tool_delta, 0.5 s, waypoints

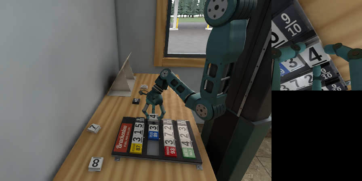R 95 519 678, -1 100 0, 92 1 40, 47, tips 0 -34 152, 22 13 150, -32 18 152. Base. Camera 573, -1 47 89, 100 1 0

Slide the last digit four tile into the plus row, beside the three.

R494498506501500500484t500512497i497499500m515488494 B500500500
